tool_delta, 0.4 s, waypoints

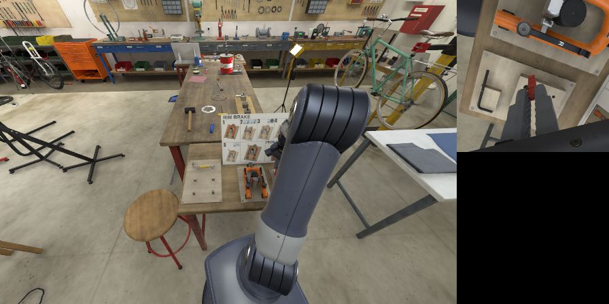R 238 570 464, 0 100 0, -65 0 76, 8. Camera 726, 0 71 71, 100 0 0

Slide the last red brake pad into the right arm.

R554536501501501564492
